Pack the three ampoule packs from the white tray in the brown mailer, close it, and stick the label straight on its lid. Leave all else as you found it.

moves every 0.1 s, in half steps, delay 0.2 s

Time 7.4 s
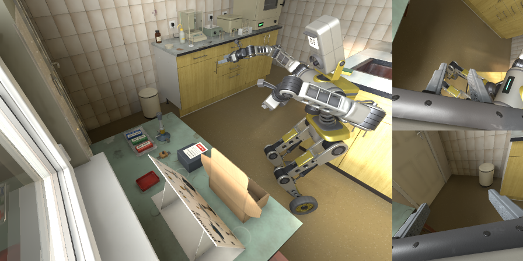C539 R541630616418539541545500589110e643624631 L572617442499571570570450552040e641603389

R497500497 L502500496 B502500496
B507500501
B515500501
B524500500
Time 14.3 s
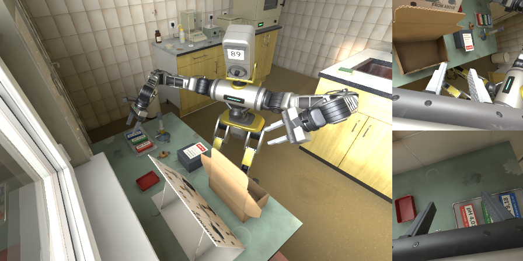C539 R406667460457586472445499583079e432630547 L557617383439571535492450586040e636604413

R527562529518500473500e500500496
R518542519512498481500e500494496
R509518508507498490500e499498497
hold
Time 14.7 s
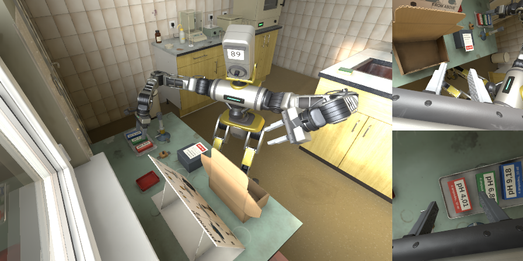C539 R411680466476596484444500583076e432631547 L557617383439571535492450586040e636604413

R500500500
hold
R500504500500500500495
R498522499
R496542498500498500492
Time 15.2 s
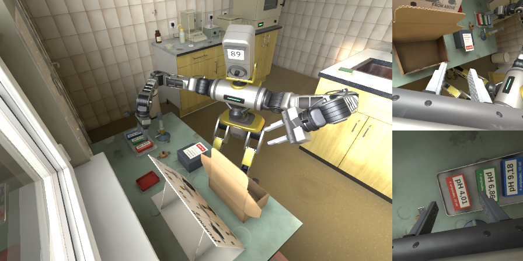C539 R412682467479597486444500583076e432631546 L557617383439571535492450586040e636604413

R494556498500496500500
R494562498500494500500
R496556498
R498546499
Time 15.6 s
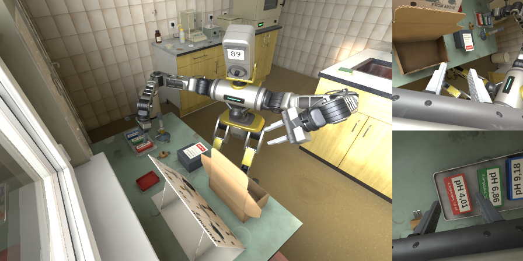C539 R411690466479597485443500582065e432632546 L557617383439571535492450586040e636604413

R500540500
R500534500499500502497
R500520500499500502497
hold
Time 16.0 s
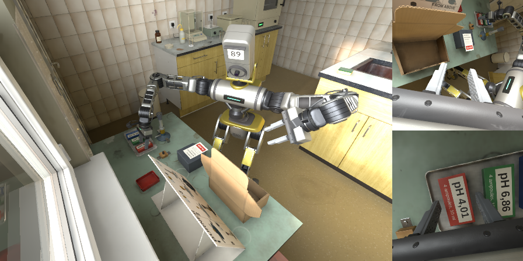C539 R411702466479597485441500581065e431634544 L557617383439571535492450586040e636604413

hold
R500500500500500500485
hold
hold
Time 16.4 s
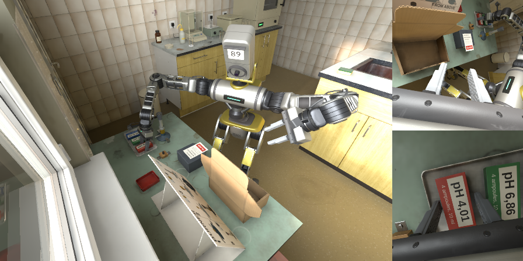C539 R411704466478596485441500581050e431634544 L557617383439571535492450586040e636604413

hold
R501474498500500500497
R503446497500498500500
R513428490500490500500
R526424481501482498500e501478494
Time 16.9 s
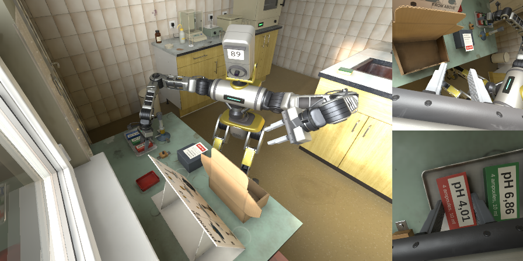C539 R411700466478596485441500581049e431633545 L557617383439571535492450586040e636604413

R549426462501468498500
R572434449500454500500
R592446448500448500500
R605454454500450500500
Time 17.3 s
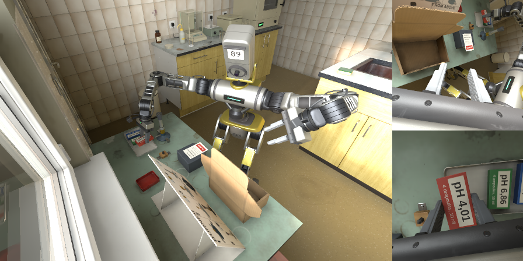C539 R420684460482597481427500568049e431628541 L557617383439571535492450586040e636604413

R615464461500454500500
R620474465500456500500e499466452
R621484467500460500500
R620488469501462498500
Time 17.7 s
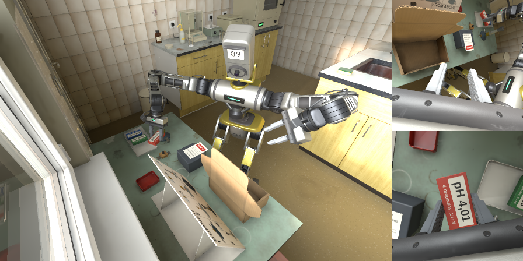C539 R440675451489597476408500540049e430624534 L557617383439571535492450586040e636604413

R621494467501464498500
R620496465500466500500e516466413
R620500460501468498500e527464403
R616502454499470497500
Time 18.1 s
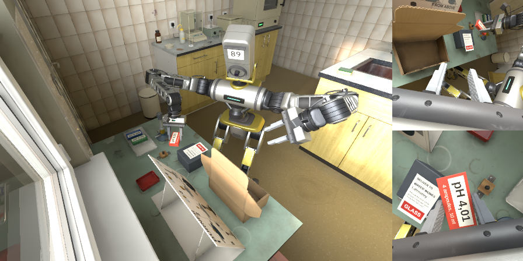C539 R471672443497597475400499507049e432615514 L557617383439571535492450586040e636604413

R612506448499470497500
R611508441498470499500
R604508432498472499500e562492396
R597508422500472500500
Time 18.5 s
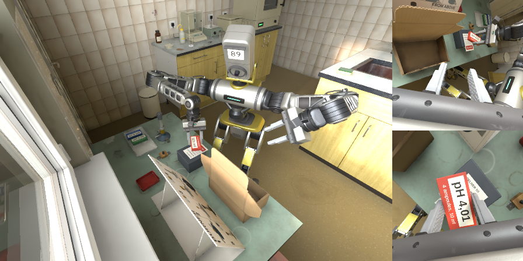C539 R493673434503597475401500486049e439611496 L557617383439571535492450586040e636604413

R589510415500472500500
R582510407498474499500
R572510400498476499500
R561510394498476499500
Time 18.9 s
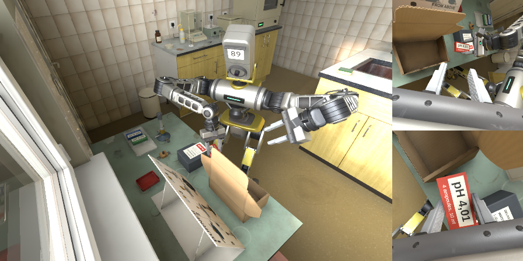C539 R516675418508597477406500465049e454611474 L557617383439571535492450586040e636604413

R551508393498478499500
R542506398498482499500
R531506420498486499500
R519504445497490501500
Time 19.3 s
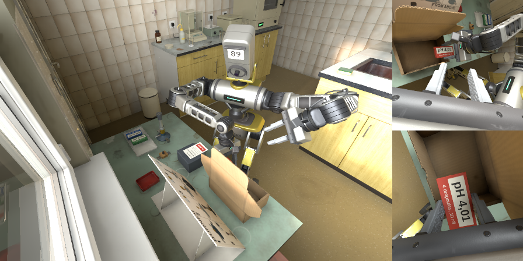C539 R531677396513597479415501448049e473619458 L557617383439571535492450586040e636604413

R506500470
hold
hold
R496500498
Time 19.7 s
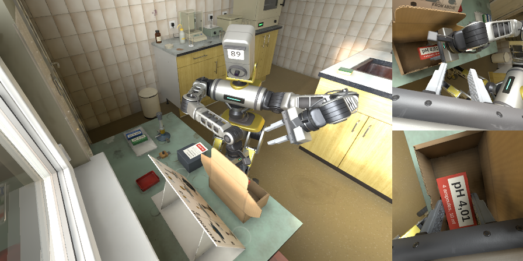C539 R537678383515597480419500441049e486623453 L557617383439571535492450586040e636604413

R498504499
R498526499
R496550498
R496568498
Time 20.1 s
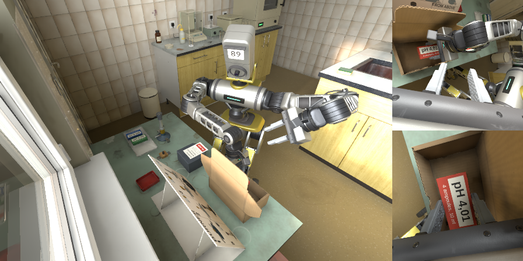C539 R536679383515597479419500442049e486625453 L557617383439571535492450586040e636604413

R498578499
R500572500
R500558500
R500544500
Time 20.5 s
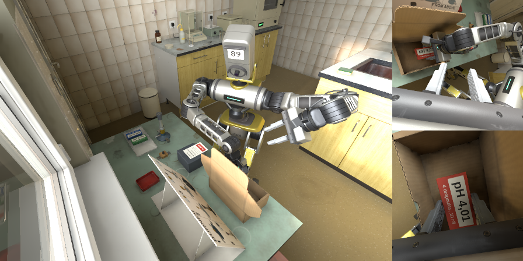C539 R536693383515597479419500442049e485631452 L557617383439571535492450586040e636604413

R500530500500498500512
R500516500
hold
hold
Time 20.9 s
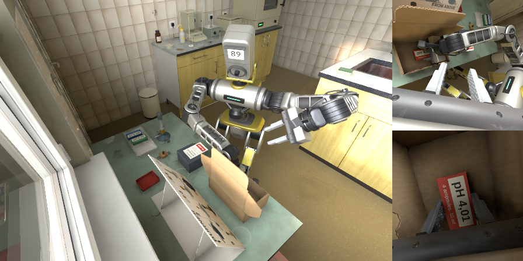C539 R536703383515597480419500441061e486637452 L557617383439571535492450586040e636604413

hold
hold
R500474500
R500444500
R499420502
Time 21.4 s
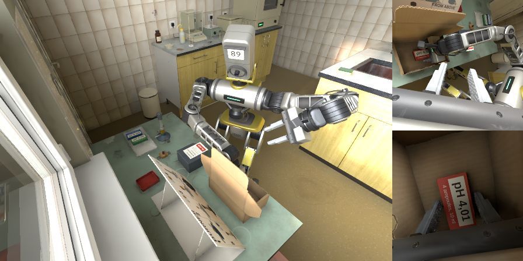C539 R536701383515597479419500441061e486636452 L557617383439571535492450586040e636604413

R498408504500502500500
R494416513500504500500
R486432527501508498500
R472448553501518498500e444450528
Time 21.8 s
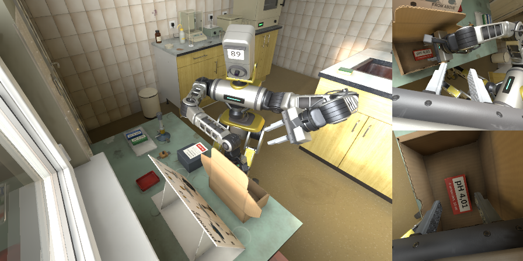C539 R536685383515597479419500442061e485628452 L557617383439571535492450586040e636604413

R459460578500526500503e427442542
R447464592500530500500
R435466598502532501500
R425470596502530501500
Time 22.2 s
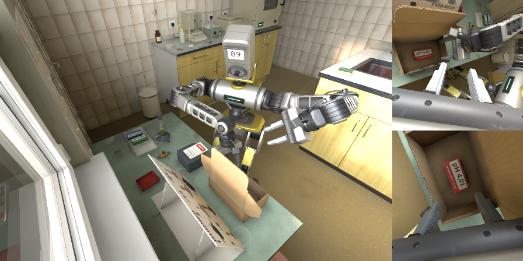C539 R527673399511596476409500458064e468614462 L557617383439571535492450586040e636604413

R417472590503530499500
R407478584503528499500
R400482579502526501503
R396488573502526501500
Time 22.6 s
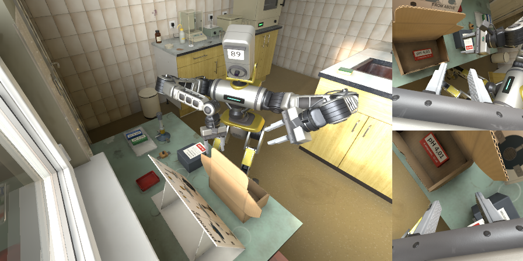C539 R511667417506597475403500477064e455608475 L557617383439571535492450586040e636604413

R393494567502526501500e441504605
R388498562500526500500
R385500559500526500500
R384506556502526501500
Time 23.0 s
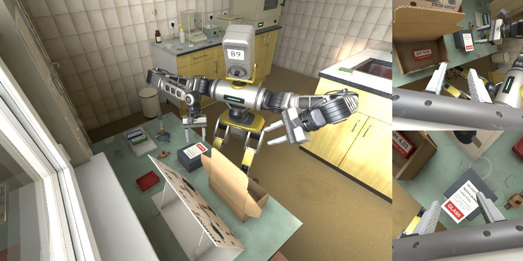C539 R485664435501596473400500499067e437609504 L557617383439571535492450586040e636604413

R383510554502528501500
R384514552502530501503
R386516553502530501500e492538588
R386520553502532501500e499536582
